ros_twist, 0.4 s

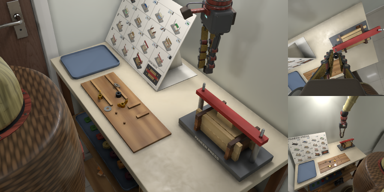R 608 71 224, 0 0 -100, -25 -97 0, 17. Camera 140 -510 732, 32 69 -66, 91 -42 0

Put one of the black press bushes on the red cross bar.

twist: {linear: {x: -0.001, y: 0.000, z: -0.008}, angular: {x: 0.00, y: 0.00, z: 0.00}}
gripper: {position: 0.012}
